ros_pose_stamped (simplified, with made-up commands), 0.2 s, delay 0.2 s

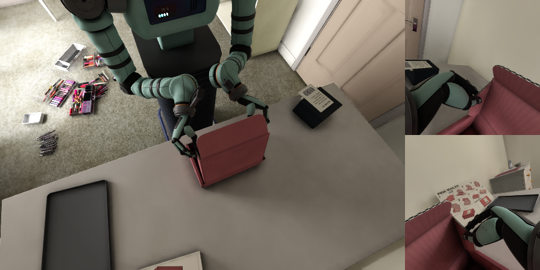R 493 -99 965, 87 30 -38, 33 -94 1, 0, tips 14 32 104, 20 44 105, 1 41 105. L 491 109 964, 88 -29 -39, -31 -95 -1, 0, tips 14 -35 104, 18 -46 106, 3 -45 105. Base. Camera 656 -141 1473, -38 15 -91, 36 93 0
right_pose: {position: {x: 0.4930, y: -0.0992, z: 0.9646}, orientation: {x: -0.820, y: -0.142, z: -0.547, w: 0.090}}
right_gripper: {position: 0.0000}
right_thumb: {thumb_x: 0.0145, thumb_y: 0.0321, thumb_z: 0.1041}
right_index: {index_x: 0.0196, index_y: 0.0436, index_z: 0.1046}
right_middle: {middle_x: 0.0014, middle_y: 0.0414, middle_z: 0.1053}
left_pose: {position: {x: 0.4911, y: 0.1090, z: 0.9644}, orientation: {x: 0.821, y: -0.135, z: 0.548, w: 0.085}}
left_gripper: {position: 0.0000}
left_thumb: {thumb_x: 0.0143, thumb_y: -0.0347, thumb_z: 0.1041}
left_index: {index_x: 0.0183, index_y: -0.0458, index_z: 0.1056}
left_middle: {middle_x: 0.0032, middle_y: -0.0446, middle_z: 0.1045}
base: {forward: 0.0000, left: 0.0000, turn_left: 0.000}

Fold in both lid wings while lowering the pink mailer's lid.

right_pose: {position: {x: 0.4641, y: -0.0987, z: 0.9227}, orientation: {x: -0.786, y: -0.144, z: -0.592, w: 0.106}}
right_thumb: {thumb_x: 0.0147, thumb_y: 0.0572, thumb_z: 0.0921}
right_index: {index_x: 0.0158, index_y: 0.0283, index_z: 0.0966}
right_middle: {middle_x: 0.0044, middle_y: 0.0326, middle_z: 0.0995}
left_pose: {position: {x: 0.4628, y: 0.1081, z: 0.9222}, orientation: {x: 0.788, y: -0.136, z: 0.592, w: 0.103}}
left_thumb: {thumb_x: 0.0158, thumb_y: -0.0596, thumb_z: 0.0911}
left_index: {index_x: 0.0160, index_y: -0.0270, index_z: 0.0963}
left_middle: {middle_x: 0.0039, middle_y: -0.0364, middle_z: 0.1002}
base: {forward: 0.0001, left: 0.0000, turn_left: 0.000}
